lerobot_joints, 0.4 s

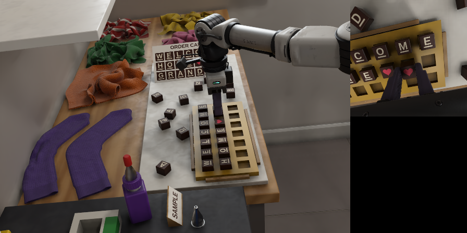R joints -78 84 96 112 98 87 132, 665 167 57, 0 0 -100, 23 -97 0, 25. Torso joints 687. Camera 485 1137 671, 25 -81 -54, -97 -22 -12
{"j1.pos": -77.9, "j2.pos": 84.0, "j3.pos": 96.1, "j4.pos": 112.0, "j5.pos": 97.8, "j6.pos": 86.5, "j7.pos": 132.2, "grip.pos": 23, "t1.pos": 687.1}

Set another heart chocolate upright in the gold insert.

{"j1.pos": -77.9, "j2.pos": 83.8, "j3.pos": 96.8, "j4.pos": 111.9, "j5.pos": 98.3, "j6.pos": 86.2, "j7.pos": 133.0, "grip.pos": 20, "t1.pos": 687.1}
